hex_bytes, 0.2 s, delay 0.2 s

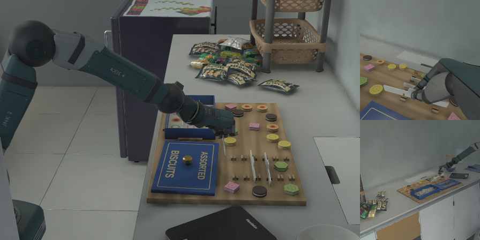R 114 663 1259, 17 85 49, 98 -12 -13, 0, tips 15 40 125, 16 53 126, 7 44 68. Base. Camera 783, 0 44 90, 100 1 0

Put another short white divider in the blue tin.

93C76E85284673765AFFF80080080080080080080080D7EE800800800
